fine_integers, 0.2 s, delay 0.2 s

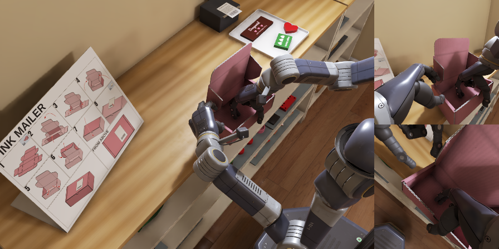R 434 9 825, -21 0 -98, 96 17 -21, 63, tips 15 8 124, 24 87 125, 6 85 125, -10 41 66, -21 39 60. L 479 126 902, 12 -72 -68, -86 27 -43, 38, tips 15 -19 124, 24 -71 125, 6 -74 125, -10 -40 66, -21 -39 60. Base. Camera 82 767 1816, 38 -48 -79, -77 -63 1
43375,894,82513,-19156,-22676,2020,6298,1505,796,12383,2379,8717,12524,591,8471,12518,-987,4051,6591,-2118,3928,5954,47855,12632,90236,13796,-22424,10587,3837,1485,-1927,12434,2366,-7142,12461,594,-7386,12546,-1006,-4034,6597,-2126,-3889,5972,0,0,0

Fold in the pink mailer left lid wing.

42552,695,80720,-18819,-22258,2807,6641,1507,795,12384,2281,8223,12525,684,9562,12820,-990,4052,6574,-2087,3931,5954,48454,10678,90525,12735,-25859,11110,3874,1498,-1909,12434,2467,-7331,12569,591,-7402,12551,-1009,-4037,6609,-2100,-3937,5898,-10,-21,-4
